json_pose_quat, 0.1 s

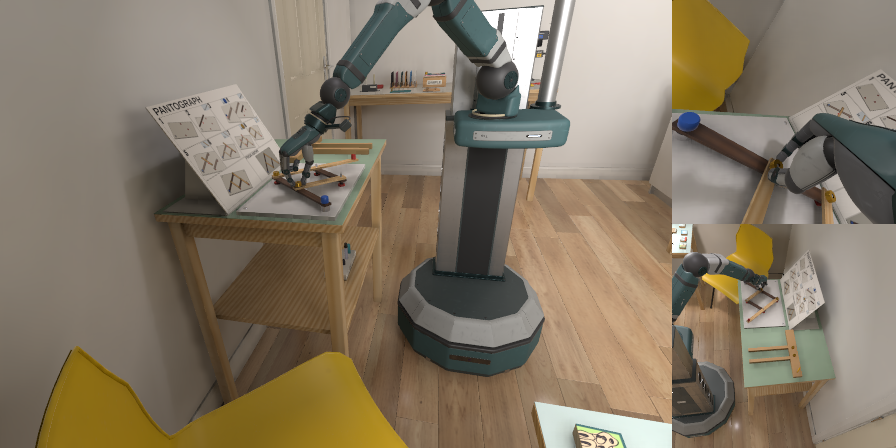R 456 -504 854, 3 -5 -100, 60 -80 6, 5, tips 15 33 124, 16 60 125, 7 44 71. Base. Camera 1284 -164 1174, -85 -25 -46, -25 97 -7
{"arm": {"position": [0.456, -0.504, 0.854], "rotation": [0.029, 0.948, 0.318, 0.008], "gripper": 0.005, "thumb": [0.015, 0.033, 0.124], "index": [0.016, 0.060, 0.125], "middle": [0.007, 0.044, 0.071]}, "base": [0.000, 0.000, 0.000]}

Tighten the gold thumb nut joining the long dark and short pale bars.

{"arm": {"gripper": 0.011, "thumb": [0.016, 0.028, 0.124], "index": [0.015, 0.065, 0.125], "middle": [0.006, 0.044, 0.071]}}
